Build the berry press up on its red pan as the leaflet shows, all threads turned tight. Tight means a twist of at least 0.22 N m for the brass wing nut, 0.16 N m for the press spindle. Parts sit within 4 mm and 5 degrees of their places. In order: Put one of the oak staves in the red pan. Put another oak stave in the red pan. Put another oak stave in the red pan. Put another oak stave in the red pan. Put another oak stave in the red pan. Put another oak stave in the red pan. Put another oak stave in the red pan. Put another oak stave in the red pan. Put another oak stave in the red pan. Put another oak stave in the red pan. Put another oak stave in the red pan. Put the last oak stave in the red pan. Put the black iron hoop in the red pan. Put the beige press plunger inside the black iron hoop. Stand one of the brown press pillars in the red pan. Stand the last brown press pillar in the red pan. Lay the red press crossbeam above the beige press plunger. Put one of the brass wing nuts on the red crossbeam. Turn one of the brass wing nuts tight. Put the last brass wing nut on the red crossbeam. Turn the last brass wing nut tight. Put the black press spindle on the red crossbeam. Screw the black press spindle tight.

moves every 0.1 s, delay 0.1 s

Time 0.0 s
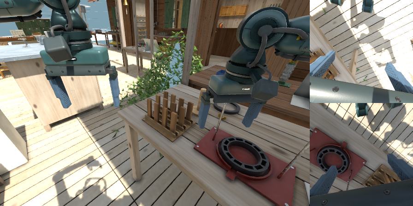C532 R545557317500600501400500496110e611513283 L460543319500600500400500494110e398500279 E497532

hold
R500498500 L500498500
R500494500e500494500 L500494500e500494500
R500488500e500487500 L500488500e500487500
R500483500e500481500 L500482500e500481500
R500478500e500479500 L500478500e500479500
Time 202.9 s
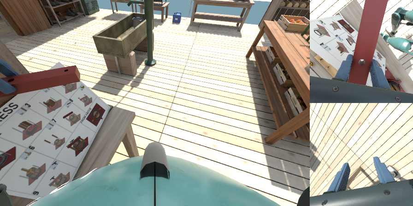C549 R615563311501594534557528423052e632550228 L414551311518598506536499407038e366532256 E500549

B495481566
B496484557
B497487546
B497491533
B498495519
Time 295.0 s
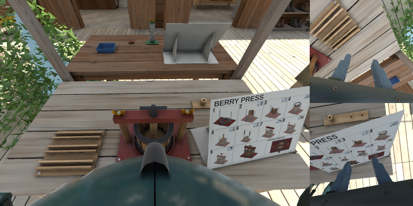C548 R615563310500594534599496510046e633546228 L383562310499594533435474571046e365537223 E500549

done
